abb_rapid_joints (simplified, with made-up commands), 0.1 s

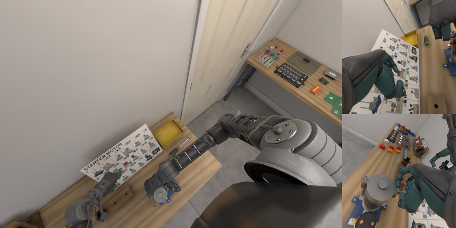R joints 17 31 -80 107 21 -43 8, 232 49 198, -7 2 -100, 34 94 0, 0, tips 8 36 105, 27 57 108, 6 44 70, -10 41 62. L joints 1 36 -29 102 -122 57 132, 401 161 232, 0 0 -100, -34 94 0, 13, tips 17 -27 106, 18 -67 108, 6 -44 74, -10 -40 66. Torso joints 744. Base. Camera 200 -46 1026, 28 -32 -90, -75 -66 0
T_ROB_R: MoveAbsJ [17.1,30.8,-79.6,107.3,21.4,-43.4,8.4], v10, fine, tool0;
T_ROB_R: g_MoveTo 0.0;
T_ROB_R: Set_thumb [7.9,36.1,105.4];
T_ROB_R: Set_index [27.4,56.9,107.6];
T_ROB_R: Set_middle [6.0,44.3,70.1];
T_ROB_R: Set_ring [-10.0,41.4,62.4];
T_ROB_L: MoveAbsJ [1.0,36.0,-29.1,102.2,-121.9,57.4,131.8], v10, fine, tool0;
T_ROB_L: g_MoveTo 13.2;
T_ROB_L: Set_thumb [17.0,-27.0,106.0];
T_ROB_L: Set_index [17.7,-66.8,107.7];
T_ROB_L: Set_middle [6.0,-43.6,74.0];
T_ROB_L: Set_ring [-10.0,-40.0,65.9];
Set_torso [743.7];
Set_base [0.0,0.0,0.0];

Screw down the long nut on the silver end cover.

T_ROB_R: g_MoveTo 0.2;
T_ROB_R: Set_thumb [13.9,45.1,103.3];
T_ROB_R: Set_index [22.4,47.9,105.6];
T_ROB_R: Set_middle [6.0,44.3,70.2];
T_ROB_R: Set_ring [-10.0,41.3,62.5];
T_ROB_L: g_MoveTo 13.4;
T_ROB_L: Set_thumb [16.9,-27.0,106.0];
T_ROB_L: Set_index [17.7,-66.7,107.6];
T_ROB_L: Set_middle [6.0,-43.7,74.2];
T_ROB_L: Set_ring [-9.9,-40.0,65.1];
Set_base [0.0,-0.2,0.0];
